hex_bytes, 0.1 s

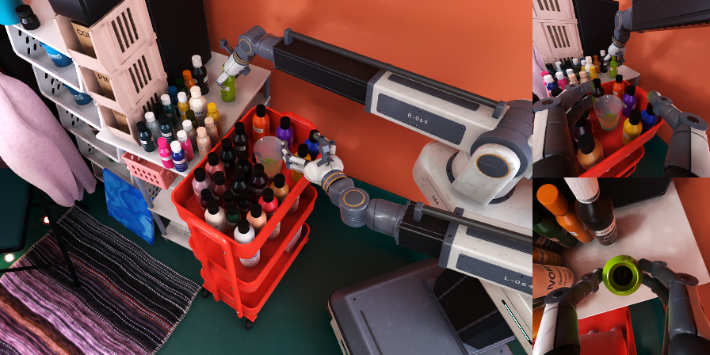R -131 916 1010, -39 86 32, 64 0 77, 44, tips 0 -30 145, 12 30 146, -12 33 146. L 92 785 628, -40 21 89, 91 0 41, 74, tips 0 46 146, 12 -45 147, -12 -45 147. Camera 1763, 0 83 55, 100 0 0

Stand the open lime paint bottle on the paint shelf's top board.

800800800800800800C358007368568008A08338008AC833800800800800800800693800800800800800800800800800
